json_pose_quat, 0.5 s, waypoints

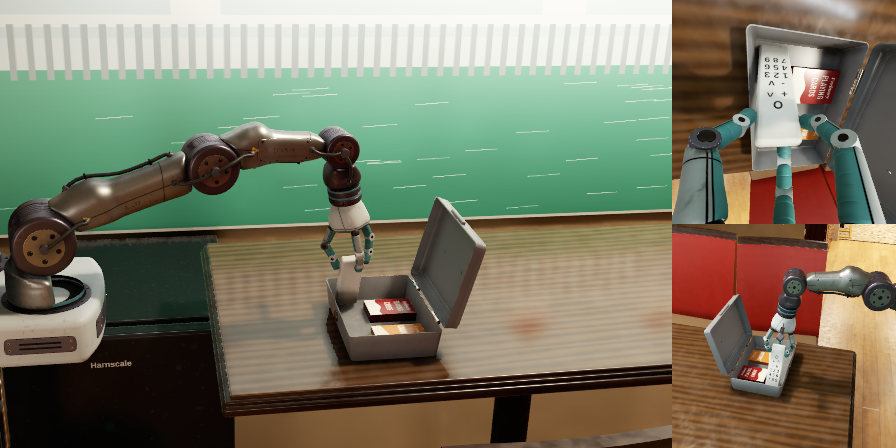R 603 91 1146, 19 3 -98, 89 -42 16, 37, tips 0 -37 124, 21 12 125, -12 7 123. Camera 253 -1485 1830, 18 92 -35, 98 -18 3
{"arm": {"position": [0.603, 0.091, 1.146], "rotation": [0.038, 0.838, 0.537, 0.087], "gripper": 0.037, "thumb": [0.000, -0.037, 0.124], "index": [0.021, 0.012, 0.125], "middle": [-0.012, 0.007, 0.123]}}

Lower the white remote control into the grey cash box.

{"arm": {"rotation": [0.038, 0.838, 0.538, 0.088], "gripper": 0.067, "thumb": [0.000, -0.064, 0.122], "index": [0.043, 0.025, 0.126], "middle": [-0.010, 0.005, 0.123]}}
